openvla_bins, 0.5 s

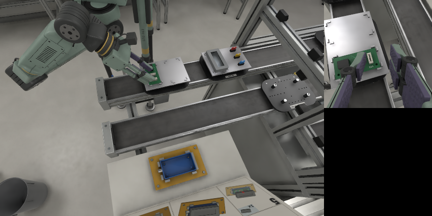R -51 -119 561, 65 34 68, -1 90 -45, 37. Base. Camera 568, 4 -43 -90

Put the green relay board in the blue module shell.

111 89 145 131 107 84 65 128 128 128
